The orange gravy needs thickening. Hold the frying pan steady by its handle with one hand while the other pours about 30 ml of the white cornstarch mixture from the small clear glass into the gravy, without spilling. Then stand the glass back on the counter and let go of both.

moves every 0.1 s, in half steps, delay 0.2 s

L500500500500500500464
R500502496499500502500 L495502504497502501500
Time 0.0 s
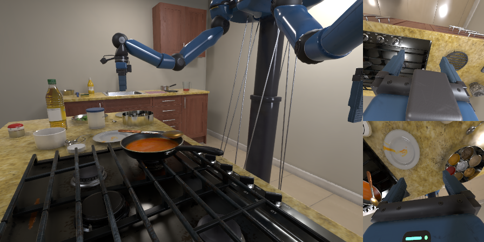C515 R423526503499600499478501598094e491490540 L584524326500600499544500410094e595484403

R499504490497498505494 L488504509495508501500
R496508479496496511500 L475510522486516503500
R492514467494496518500 L459516534479524504500
R489522456492494525500 L446522544474532505500
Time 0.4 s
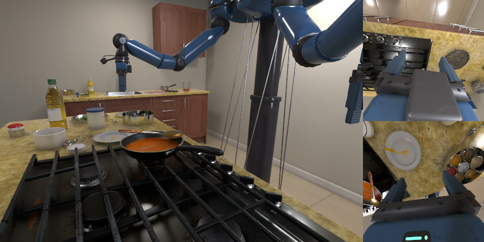C515 R423526501497600498477501597094e491490539 L582525327499600496540497408081e595487405

R486526445489492531500 L436526553468540507500
R486528441488492532500 L431528557465542507500
R486526438488492532500 L431528557465542507500
R486524438488492532500 L431526557465542507500
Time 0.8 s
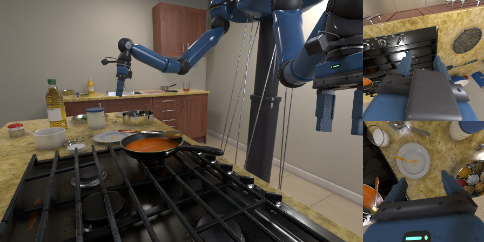C515 R420531490478597490472503596088e497495538 L569530338491596475515477404058e593503421

R489524437487492534500 L428526557465542507500
R489524437487492534500 L427526559465542507500
R489524437487492534500 L427526559464542509500
R489526437487492534500 L427524559464542509500
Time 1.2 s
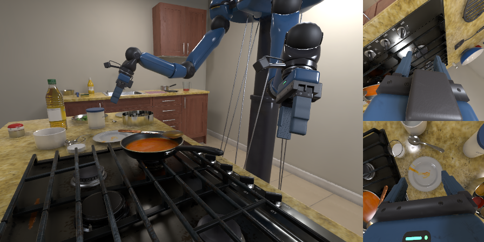C515 R417538475453586479464504593088e506502536 L551536352472584454484449416058e594520447

R487524436487492534500 L429524560465542507500
R487524439488492535500 L428524562467542508500
R489522440488492535500 L428524562467542508500
R492520444489492531500 L433524558467538508500
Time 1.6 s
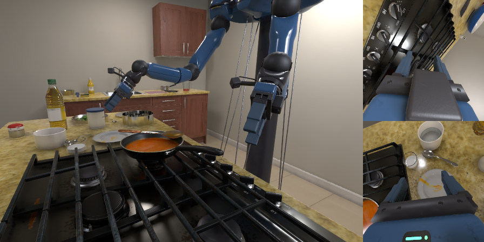C515 R414543461435569468458502591088e511504534 L535542365451569446464428441058e599525465

R492516451489494526500 L440520553470534508500
R495512462493494519500 L455516541478528506500
R497508475495496513500 L470510526486518503500
R498504487496498507500 L485506514493510503500
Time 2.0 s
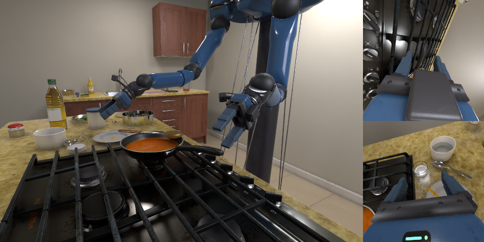C515 R412547451426554461454500589088e512502530 L523546376436555446456417467058e603526473

hold
L500500500500500500500
hold
hold
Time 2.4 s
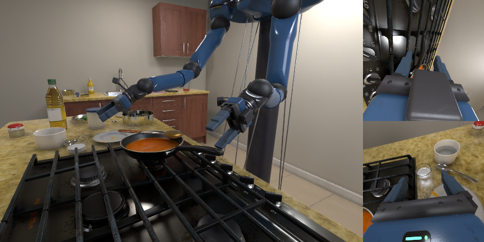C515 R412548448424550459453500588088e511501529 L520547378432551448456414473058e604526475

L500498500
hold
R500498500e502508501 Le500506500
Re502514501
hold
Re503518502 Le498514499
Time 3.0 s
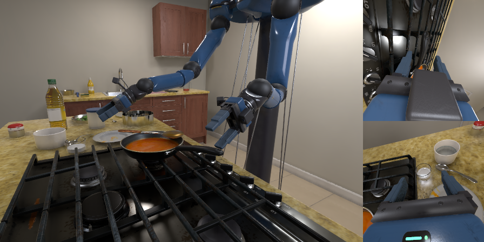C515 R412548448424550459452500588088e511501529 L520547378432552448455415473058e604527475

Re503526502 Le499520497
Re503528502 Le498522496
Re503526502 L500496500e498522496
Re503528502 Le498524496
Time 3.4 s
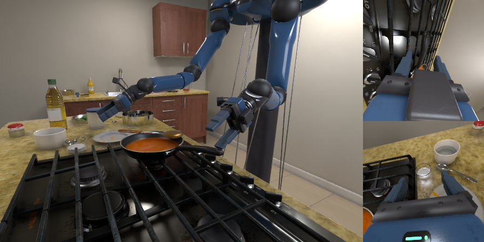C515 R412548448424550459452500588088e512505529 L520547379432552448455415473058e603530475

Re502530501 Le496526495
Re502532501 Le497530493
Re502534501 Le495532492
Re502534501 Le493534491
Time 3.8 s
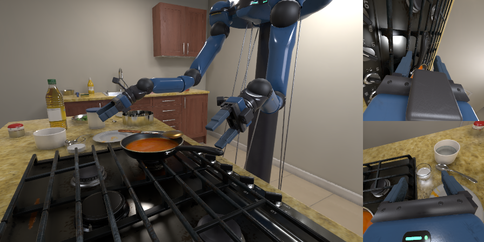C515 R412548448424550459452500588088e512511530 L520547378432552448455415473058e603535474

Re500536500 Le494534490
R500498500e500538500 L500498500e493536489
Re498538499 Le491538488
Re498538496 Le492538486
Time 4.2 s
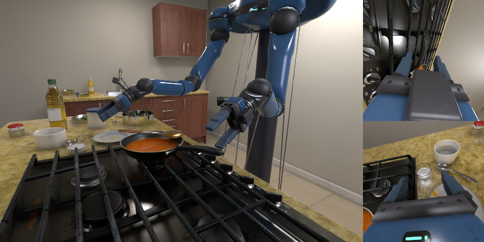C515 R412548448424550459452500588088e512519530 L520547379432552448455415473058e602543472

Re498536496 Le490538485
Re498536496 Le489538484
R500498500e496536495 Le489538484
Re496534495 Le488538481
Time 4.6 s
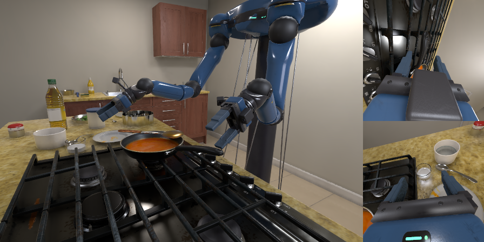C515 R412548448424550459452500588088e512528530 L520547378432552448456415473058e600551469

Re496534495 Le488536481
Re496532495 Le488536481
Re494532494 Le486534480
Re494532494 Le486534477
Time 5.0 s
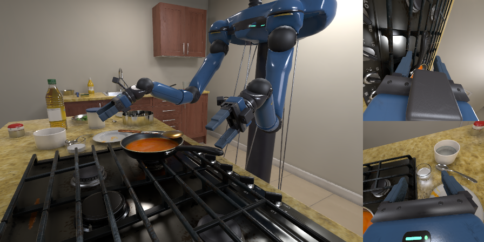C515 R412548448424550459452500588088e511535529 L520547379432552448455415473058e597560465

Re492532493 Le486534477
Re492530493 Le484534476
Re492530493 Le484532476
Re493528491 Le484532476
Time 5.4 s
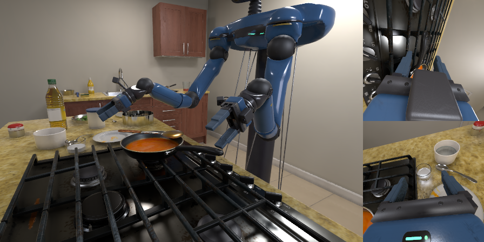C515 R412548448424550459452500588088e510542527 L520547379432552448455415473058e594567461

Re493528491 Le483530474
Re493528491 Le483530474
Re492526490 Le483528474
Re492526490 Le483526474
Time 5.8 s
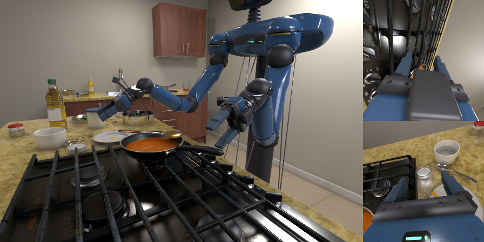C515 R412548448424550459452500588088e508549526 L520547378432552448455415473058e590574455

Re492526490 Le481526473
R500500500e492526490 Le481526473
Re492524490 Le481524473
Re492524490 L500500500e481522473
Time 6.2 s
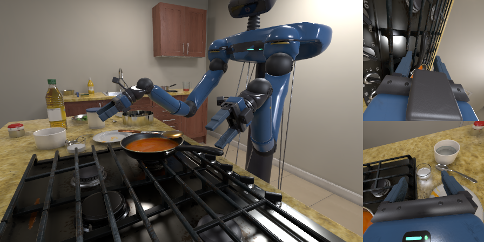C515 R412548448424550459452500588088e506555524 L520547378432552448455415473058e586580449

Re492522490 Le481522473
Re492522490 Le481520473
Re492518493 Le484516476
R500500500e494514494 Le488514481
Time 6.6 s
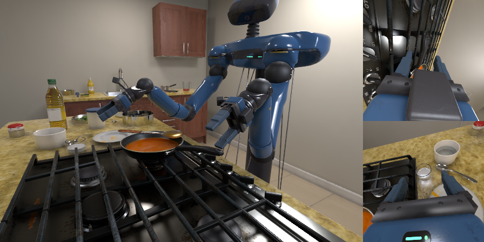C515 R412548448424550459453500588088e504560522 L520547378432552448455415473058e582585443

Re496514495 Le489512484
Re496512495 Le490510485
Re496510495 L500502500e491508488
Le494508490
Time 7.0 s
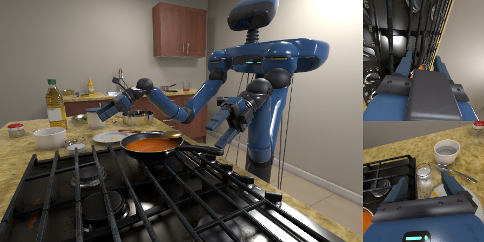C515 R412548448424550459452500588088e503563520 L520547378432552448455415473058e579588438

hold
Re498506499 Le497504493
hold
hold
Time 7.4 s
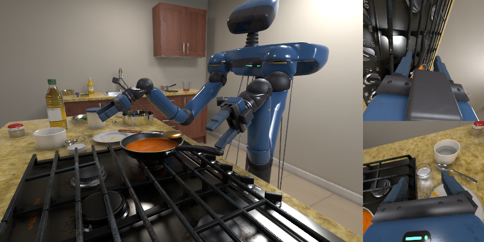C515 R412548448424550459452500588088e502565519 L520547378432552448455415473058e578590436

R500500500
hold
hold
R493510496499500502500 L497502498
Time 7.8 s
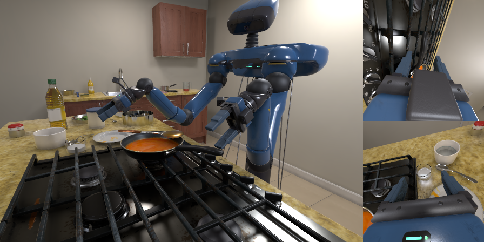C515 R412548448424550459452500588088e502565519 L520547378432552448455415473058e577590435

R483520490498498503500 L493506496501500498500
R469536482497496505500 L486510492505500496500
R459548475496494507500 L479514488506498494500
R452556471496494507500 L475518483506498494500
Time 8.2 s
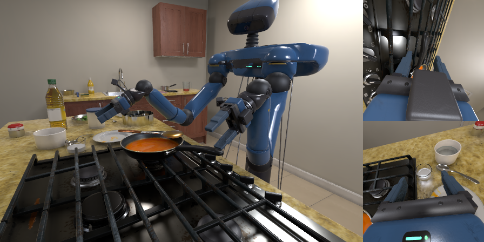C515 R410550447424549458452500588088e502565519 L519548378432552448455415473058e577590435

R450556470496494507500 L474520482506498494500
R455552471497496505500 L475522480
R458548473498498503500 L475522480501500498500
R459538475498498503500 L478520482
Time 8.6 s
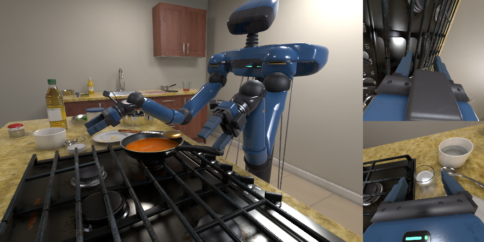C515 R399563440423544453448500585088e498562520 L513552374436558450451419468058e574588434

R464528478499498502495 L480518486500500500495
R475516487 L486514489
R486508492 L492508493
R495502497500500500495
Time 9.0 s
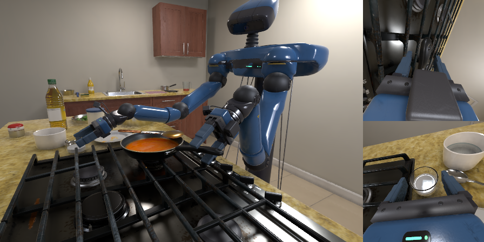C515 R390571435423542452447500585087e494551517 L508557370436559451451419468058e573588435

L500500500500500500495
R502500501500500500495
R500500500 L500500500500500500495
R500500500500500500495
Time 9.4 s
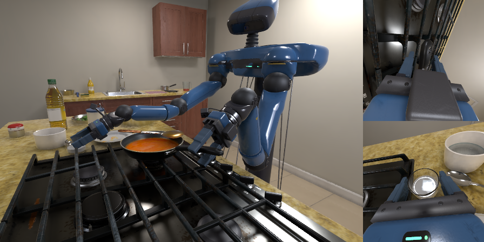C515 R389572434423542452447500585078e493549517 L508557369436559450451419468048e573588435

L500500500500500500495
hold
L500498500500500500495
hold
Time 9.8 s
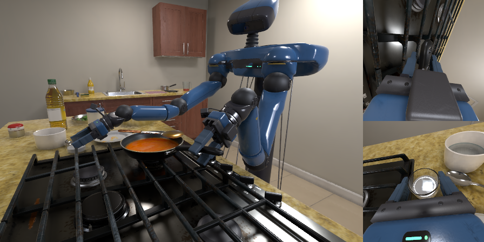C515 R389572434423542452447500585073e493549517 L508557369436559450451419468038e573588435

R500500500500500500505 L502500501500500500495
hold
L500500500500500500495
hold
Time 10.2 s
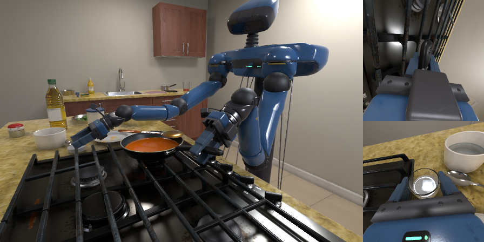C515 R389572434423542452447500585073e493549517 L508557369436559450451419468028e573588435

L500500500500500500495
R500496500
R500486500
R500468500
R502446501
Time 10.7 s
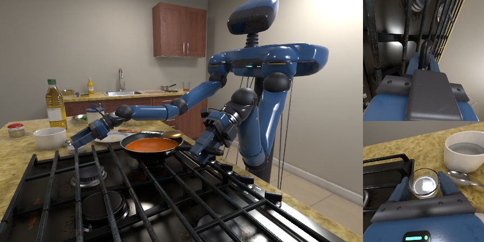C515 R389571434423542452447500585073e493549517 L508557369436558450451419468027e573588435

R508434498
R523430493
R542438488500498500500
R565452481500496500500
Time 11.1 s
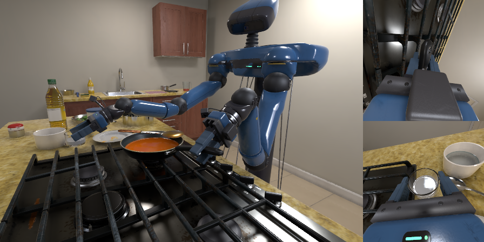C515 R390562434423542452447500585073e493548516 L508557369436558450451419468027e573588435

R583462475500494500500
R595468470499494502500
R600470469499494502500
R602472470500492500500
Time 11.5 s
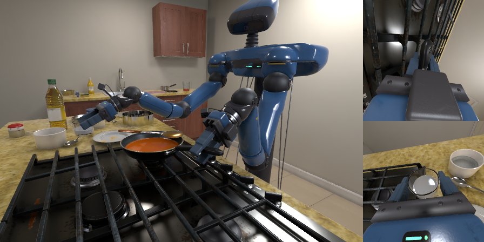C515 R403550430425542450445500583073e499554514 L508557369436558450451419468027e573588435

R602476470501492498500
R602482470502494497500
R603488468501494494500
R605496469501492491500
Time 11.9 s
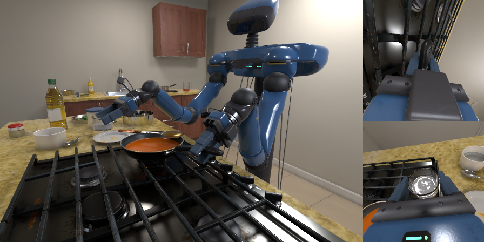C515 R425545424427542446440500580073e508561511 L508557369436558450451419468027e573588435

R605502469499492490500
R606504467500494488500
R603506468501494487500
R599504471501494487500
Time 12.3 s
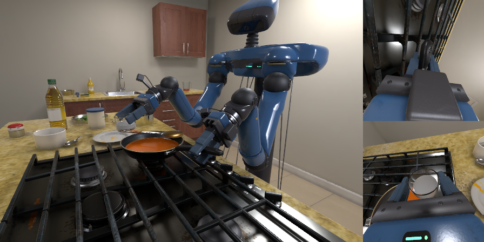C515 R448543417433547442436503577073e518565507 L508557369436558450451419468027e573588435

R586508477502494485500
R564508482502496480500
R539508489504496474500
R519506495504498470500
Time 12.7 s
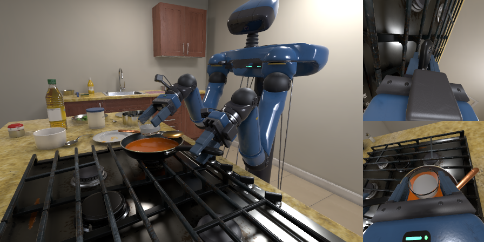C515 R471545411442555440433511574073e528564502 L508557369436558450451419468027e573588435

R505502499504500470500
R502498501505500473500
R502496501504500477500
R500496500503500483500
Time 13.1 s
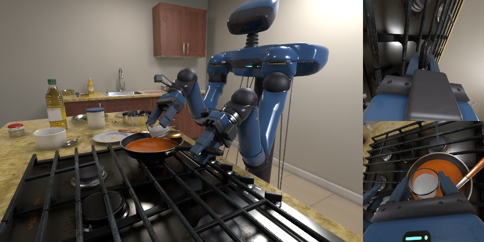C515 R475546409455567441436521574073e525559500 L508557369436558450451419468027e573588435

R499498502501500491500
hold
hold
hold
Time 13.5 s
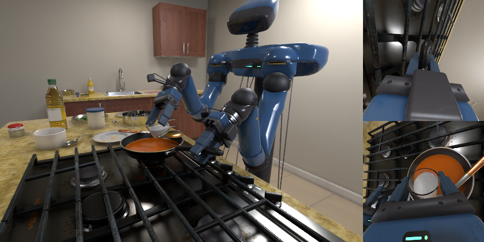C515 R475546409464574443439528574073e521554499 L508557369436558450451419468027e573588435

hold
hold
hold
hold
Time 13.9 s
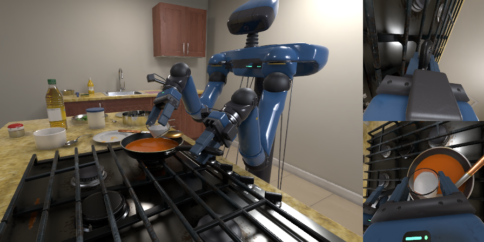C515 R475546410464573443439528574073e521555499 L508557369436558450451419468027e573588435

hold
hold
hold
hold
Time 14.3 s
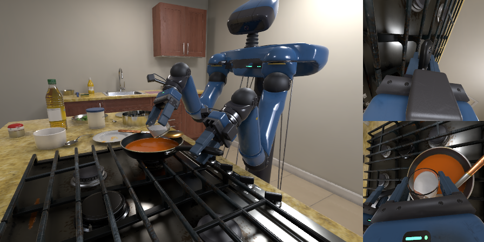C515 R475546409464573443439528574073e521555499 L508557369436558450451419468027e573588435

hold
hold
hold
hold
